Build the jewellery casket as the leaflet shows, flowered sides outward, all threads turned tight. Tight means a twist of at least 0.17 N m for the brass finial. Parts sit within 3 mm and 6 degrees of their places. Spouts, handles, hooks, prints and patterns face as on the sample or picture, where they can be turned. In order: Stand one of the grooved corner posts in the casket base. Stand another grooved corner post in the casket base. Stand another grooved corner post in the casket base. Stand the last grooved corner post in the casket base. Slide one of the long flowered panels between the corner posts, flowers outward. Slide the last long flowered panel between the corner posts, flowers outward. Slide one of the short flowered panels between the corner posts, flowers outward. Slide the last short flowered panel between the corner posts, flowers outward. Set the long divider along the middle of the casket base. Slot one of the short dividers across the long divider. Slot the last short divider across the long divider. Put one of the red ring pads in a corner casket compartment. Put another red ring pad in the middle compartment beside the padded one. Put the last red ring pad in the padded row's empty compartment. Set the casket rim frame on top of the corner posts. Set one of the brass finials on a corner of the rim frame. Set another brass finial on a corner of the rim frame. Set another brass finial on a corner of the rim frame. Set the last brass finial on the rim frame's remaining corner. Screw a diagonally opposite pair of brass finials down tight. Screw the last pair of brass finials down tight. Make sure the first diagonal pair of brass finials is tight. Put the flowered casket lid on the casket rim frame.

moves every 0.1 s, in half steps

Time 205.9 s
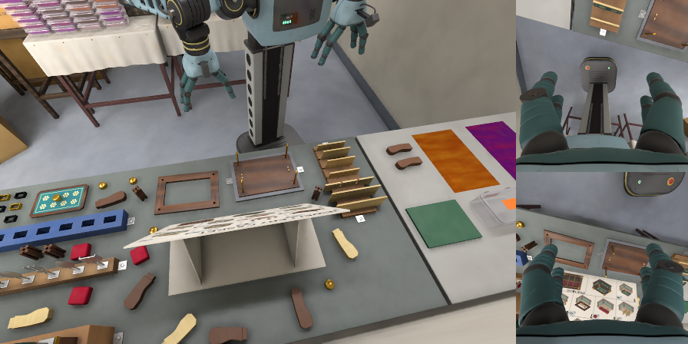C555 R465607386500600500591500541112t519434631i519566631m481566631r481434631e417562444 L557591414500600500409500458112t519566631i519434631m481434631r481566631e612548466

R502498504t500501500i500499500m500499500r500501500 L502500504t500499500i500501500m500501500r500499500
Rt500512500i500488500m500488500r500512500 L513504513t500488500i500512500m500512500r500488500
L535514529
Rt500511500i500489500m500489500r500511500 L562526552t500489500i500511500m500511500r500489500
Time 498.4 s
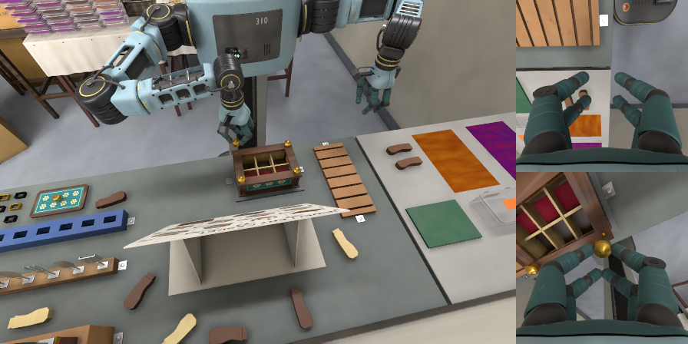C555 R485640377502600504403501525019t519483631i519518631m481507627r481493627e408594367 L587627401500600499483501599032t519524631i519475632m481477631r481524631e615582472

R496562502i502485495
R496532502i502485494
Ri502485494
Ri502485494
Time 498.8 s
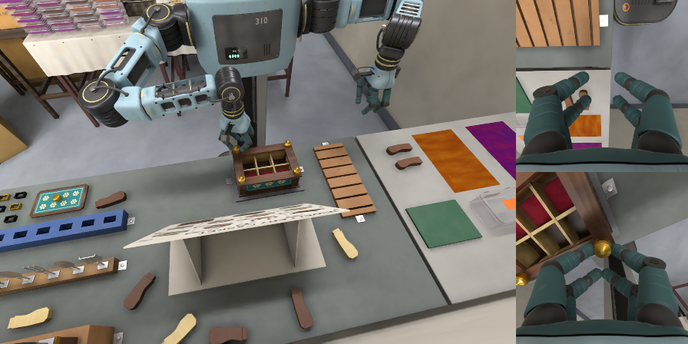C555 R485646378503600504403501525019t519483631i519518631m481507627r481493627e407598368 L587627401500600499483501599032t519524631i519475632m481477631r481524631e615582472

R498500501i502485495
Ri502485495
Ri502485495
Ri502485495
Ri502485494
R496498502i502485494
Ri502485494
Ri503485495
R498500501i503485495
Ri503485495
R498500501i503485494
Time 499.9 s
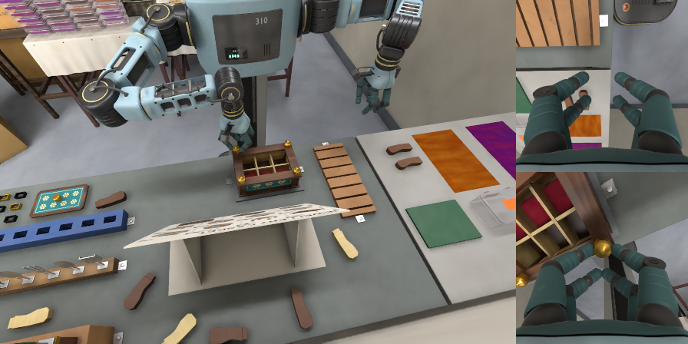C555 R484646377503600504403501525019t519483631i519518631m481507627r481493627e407598368 L587627401500600499483501599032t519524631i519475632m481477631r481524631e615582472

R498500501500498500500i503485494
R496502502500486500500i503485494
R494504501500474500500i503485495
R494506501500472500500i503485495
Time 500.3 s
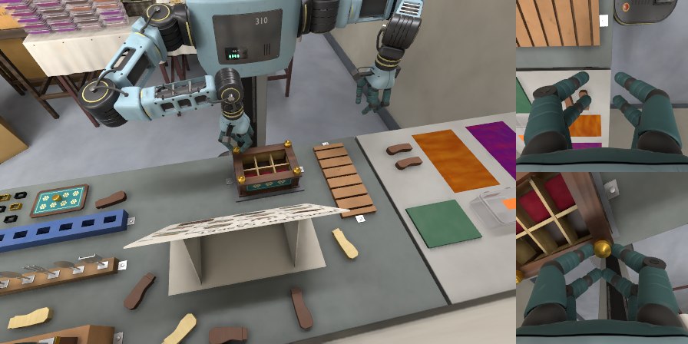C555 R484647377502600505401501516019t519483631i519518631m481507627r481493627e407598368 L587627401500600499483501599032t519524631i519475632m481477631r481524631e615582472

R494506501500480500500i503485495
R496508502i503485494
R498508501i503485494
R500506500498512501500i503485494
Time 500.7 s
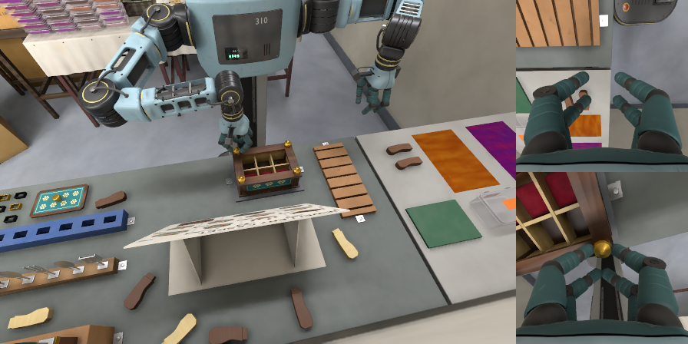C555 R484648377502600505401501510019t519483631i519518631m481507627r481493627e407598368 L587627401500600499483501599032t519524631i519475632m481477631r481524631e615582472

R503502501498528501500i503485495
R506500499500554500500i503485495
R510500497500576500500i503485495
R513500494500602500500i503485494
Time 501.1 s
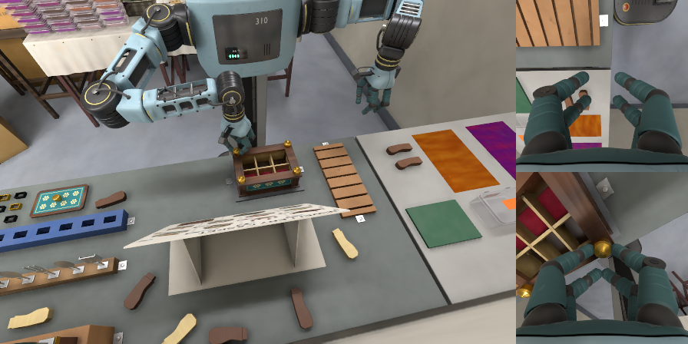C555 R485648377503600504409501542019t519483631i519518631m481507627r481493627e407599368 L587627401500600499483501599032t519524631i519475632m481477631r481524631e615582472

R512500489499620498500i503485494
R511500486499632498500i504485494
R509500482499636498500i504485494e505508502
R505498479500636500500i504485495
